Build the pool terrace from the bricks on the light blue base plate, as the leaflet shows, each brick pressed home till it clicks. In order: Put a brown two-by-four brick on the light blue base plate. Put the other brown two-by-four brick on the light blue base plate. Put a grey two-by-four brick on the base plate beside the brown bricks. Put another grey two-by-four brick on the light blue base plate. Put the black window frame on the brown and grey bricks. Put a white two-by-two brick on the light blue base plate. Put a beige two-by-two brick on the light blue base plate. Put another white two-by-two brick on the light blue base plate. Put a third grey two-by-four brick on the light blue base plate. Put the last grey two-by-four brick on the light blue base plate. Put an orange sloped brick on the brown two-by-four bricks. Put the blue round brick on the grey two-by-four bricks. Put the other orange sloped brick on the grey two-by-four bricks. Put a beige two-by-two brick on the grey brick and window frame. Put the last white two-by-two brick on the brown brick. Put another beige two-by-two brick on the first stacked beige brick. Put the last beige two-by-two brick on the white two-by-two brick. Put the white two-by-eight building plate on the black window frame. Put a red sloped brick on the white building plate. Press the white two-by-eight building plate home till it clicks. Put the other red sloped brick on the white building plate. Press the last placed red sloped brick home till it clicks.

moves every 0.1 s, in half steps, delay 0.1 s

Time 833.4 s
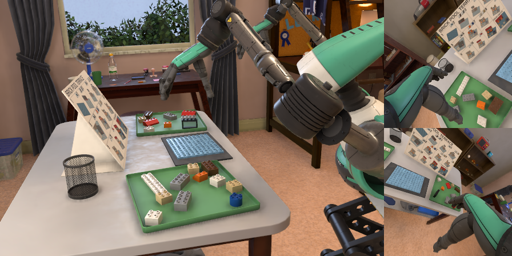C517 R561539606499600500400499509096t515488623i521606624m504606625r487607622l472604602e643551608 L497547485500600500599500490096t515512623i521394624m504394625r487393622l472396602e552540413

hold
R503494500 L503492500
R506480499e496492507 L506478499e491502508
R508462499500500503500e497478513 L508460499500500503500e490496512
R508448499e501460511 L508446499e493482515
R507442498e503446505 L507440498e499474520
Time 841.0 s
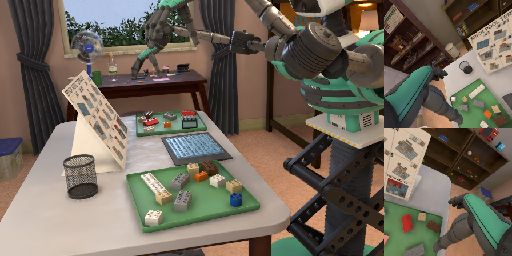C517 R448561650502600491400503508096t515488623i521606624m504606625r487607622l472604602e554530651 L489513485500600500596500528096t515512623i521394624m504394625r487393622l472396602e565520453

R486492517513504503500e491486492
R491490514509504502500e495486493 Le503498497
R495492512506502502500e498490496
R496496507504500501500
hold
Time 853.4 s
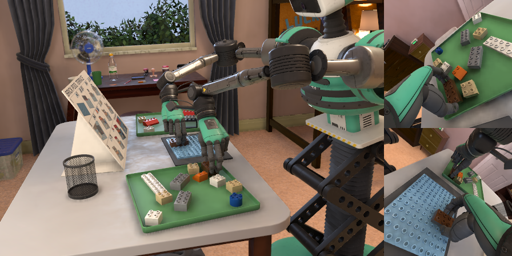C517 R485603552500600498526498403027t515525624i524566625m506567625r490543556l478542551e535538632 L510604501500600501469499595057t516488625i523416625m506416625r490458557l478459551e557531467

Rt500499500i500502500m500502500 L497476503500504500500
R500492503t500498500i500502499m500502499 L493462515500518500500
R500474503500502500500t500497500i500503500m500503500e502484504 L482454534500538500500
R498458519500516500500t500495500i500505500m500505500r500500501l500500501 L473460555500558500500e497466532
R493448546500540500500t500490500i500511500m500511500r500498504l501498503 L467476566499572502500e498470534
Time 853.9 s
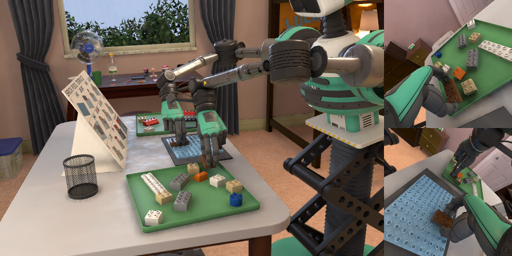C517 R485602552500600498526498403032t515522624i524569625m506569625r490543556l478542551e535537632 L509600502500600501476499597057t516488625i523416625m506416625r490458556l478458551e557527469

R490454575500562500500t500486500i500515500m500515500r500499503l501497504 L466490570499578502500e498490524
R490470588500574500500t500483500i500518500m500517500r500498506l501499503 L466498573500578500500e494522513
R489486592500578500500t500488500m500512500l500500502 L464502572500578500500e495536503
R486498592501580498500m500507500r500500504l500500502 L464506569500580500500e494540501
R486500592501580498500r500500502 L463504570502580501500e496540499
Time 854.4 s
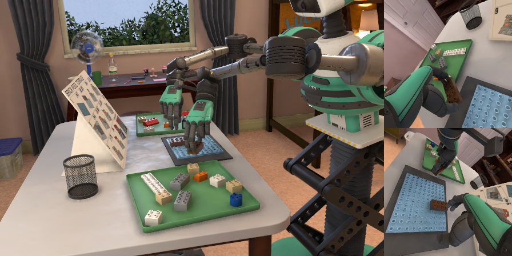C517 R483592570499600498475498403071t515504624i524590625m506590625r490541562l478540555e550533648 L499595521501600500544500590057t516488625i523416625m506416625r490458556l478458551e556527474

R488500594501580498500r500500502l500500502 L463504570502578501500e498544496
R488500594501580498500r500500502 L465506567502576501500e498552496
R488500594501580498500r500500502l501500502 L468508564502572501500e500562497
R486500592503580500500 L474514551502558501500e501558498
R486498592503582500500 L482522532502538501500
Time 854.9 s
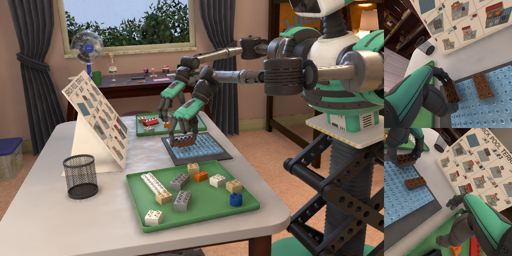C517 R479592591499600499423499436076t515501624i524592625m506592625r490541565l478540557e566537659 L491596536501600500587499549057t516488625i523416625m506416625r490458556l478458551e556539475

R485498594503582500500l500500501 L490522515502520501500
R487500595501582498500 L496514505
R487500595503580500500
R487500595503580500500
R487500595503580500500
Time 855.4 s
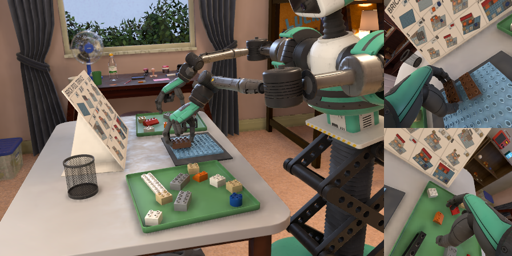C517 R475591617499600500400499507076t515501624i524592625m506592625r490541566l478540559e572539661 L488600543500600500597500526057t516488625i523416625m506416625r490458556l478458551e556544475

R486498592501582498500
R488506591501580498500
R489516586501574498500
R489528566503558500500
R494536539503534500500
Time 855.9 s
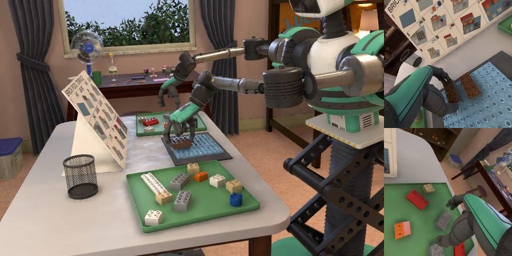C517 R471593640499600500427500568076t515501624i524592625m506592625r490541566l478540559e568538660 L488600543500600500596500526057t516488625i523416625m506416625r490458556l478458551e556544475

R499532514501514498500
hold
R500504500
hold
hold
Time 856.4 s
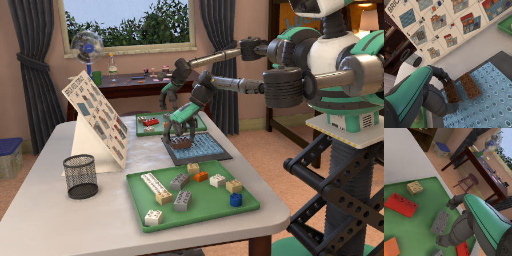C517 R470599645500600500438500579076t515501624i524592625m506592625r490541566l478540559e565538658 L488600543500600500596500526057t516488625i523416625m506416625r490458556l478458551e556544475

R502506501 L501502508
R502514501 L499502517501502498500
R502524501 L501504521
R500526500t500504500i500497500m500497500 L499502517500502500500
R500520500t500507500i500495500m500495500 L500502513500502500500
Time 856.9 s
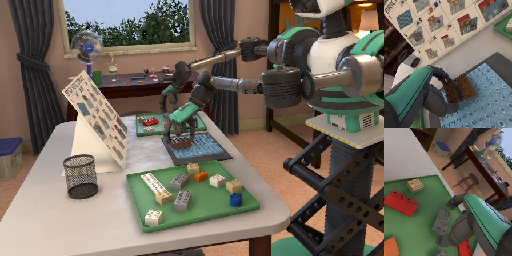C517 R471602645500600500438500579076t515501624i524592625m506592625r490541566l478540559e565538658 L488600546501600501597499525057t516488625i523416625m506416625r490458556l478458551e556544477

R500512500i500495500m500495500 L499502507
R500506500t500506500i500495500m500495500 L501504506
Rt500505500i500495500m500495500 L500504503e502512504
Rt500505500i500495500m500495500 L500506500e502518501
Rt500502500i500499500m500499500 L500508497e503520500
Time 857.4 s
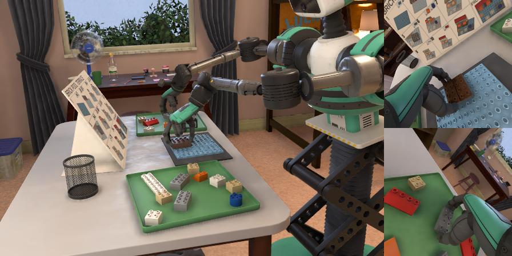C517 R470605645500600500438500579061t515509624i524585625m506585625r490541566l478540559e564538658 L487601547501600501597499525057t515488624i523416625m506416625r490458556l478458551e555546479

Rt501517499i500493500m500493499r500500499l501500499 L501514498
Rt502533494i499485499m500486497r500500497l501500497 L503522500
Rt503543489i498479497m499480495 L503530500498500499500
Rr500500497 L503538500
Rt504542488i498477496m499478494r500500497l500500498 L503538500
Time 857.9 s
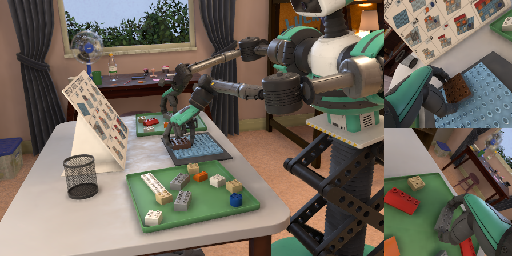C517 R471604645500600500438500579057t515512624i523584625m506585625r490541563l479540557e564538658 L487603547500600501597499525057t515488624i523416625m506416625r490458556l478458551e556549479

Rl500500498 L503540500
Rr500500497l500501498 L503540500
L503538500t502467493i499517498m500517497r500499500
Rm500478495r500501497l500501498 L501522498t501488499i500506500m500506500r500499500
L501506498t500501500i500499500m500500501r500501500
L501502498i500499500m500499500r500501500
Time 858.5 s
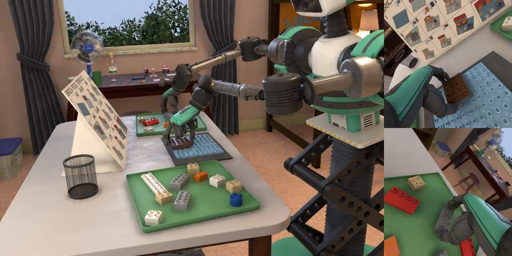C517 R471604645500600500438500579057t515512624i523584625m506584625r490541559l479541554e564538658 L487603547500600501597499525058t515489624i523416625m506416625r490457556l478458551e556549480

Rr500501498l500501498
Lt500495500i500502500m500501500r500502510l501503509
Lt501487500i500506500m500506500r500501509l501503508
Rr499501499 Lt501477498i500512500m500511499r500500504l501501504
R500490500 Lt500489499i500506500m500505499r500500498l500499498
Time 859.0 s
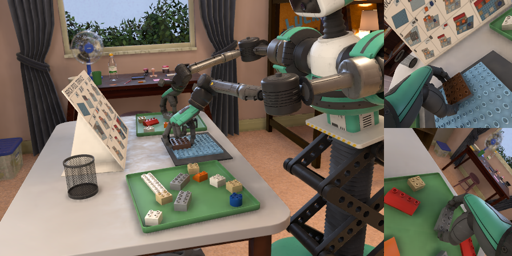C517 R470605645500600500438500579057t515512624i523584625m507584625r490542557l478542551e564538658 L488603547501600500597499525060t515489624i523414625m506414625r490460563l479461557e556549479

R501474498 L500500500t500502500i500499500m500499500r500500498l500499496
R502450481500494500500 Lt500503500i500498500m500498500r500500498l500500497
R507432451500486500500 Lt500503500i500497500m500497500r500500498l500500498
R513432418500476500500 L501490496t500503500i500497500m500497500
R519448389498466499500 L502476491500498500500t500503500i500497500m500497500r500500498l500499499
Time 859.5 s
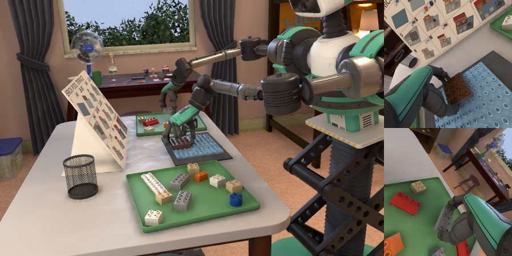C517 R471596641500600500435500576057t515512624i523584625m507584625r490543556l478542551e565537658 L487603547502600500597498525063t515491624i524413625m506413625r490459561l479460554e556549479

R520466374498462499500 L502464466500488500500t500506500i500495500m500495500r500500502l500500502
R520476369498460499500 L504462429500476500500t500506500i500497500r500499503l500500503e504480451
R521480367500460500500e470484486 L504466392500464500500t500504500m500498500r500500504e509480430
R522478366500458500500 L505470374500458500500r500500504l500500503e515484425
R521476367500460500500 L506476370500456500500r500501503e520490426
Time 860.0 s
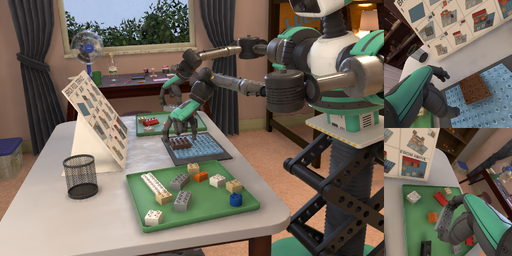C517 R476587611500600500415500552057t515512624i523584625m507584625r490543556l478542551e562535657 L488595535501600500592499538075t515498624i524408625m506407625r490459563l478460556e557545471

R521480370498460499500 L506476370500456500500e523490431
R520482369498460499500 L506478370498456499500l500500501e525492435
R520480369498460499500 L506476370497456500500r500500501l501501502e527490439
R521480367500460500500 L507478369497456500500e527492442
R521480367500460500500 L507478369500456500500e529492446
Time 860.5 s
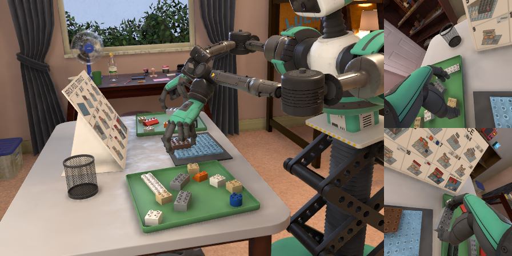C517 R482582578500600501402500519057t515512624i523584625m507584625r490543556l478542551e550529648 L490590502500600501572499570076t515499624i524408625m506408625r490460566l478460558e563543453

R521480367500458500500 L506478373500458500500e528492453
R520484369498458499500 L507480381498460499500e526490462
R519504379497462500500 L507494407498468499500
R517530397497470500500 L503508443497480500500
R510564431499478502500 L500516474497490500500
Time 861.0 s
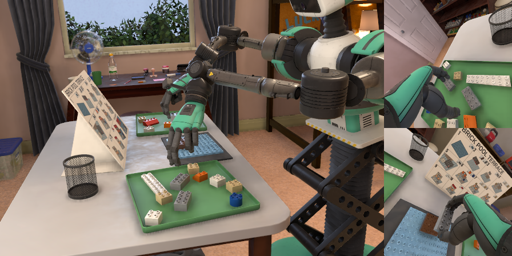C517 R488578545500600501401500484057t515512624i523584625m507584625r490543556l478542551e536523632 L491585472500600501544499590076t515499624i524408625m506408625r490460566l479461560e570541442

R505594468 L499512492
R502600494
R499580504
R499546504 L502498501
R500520503
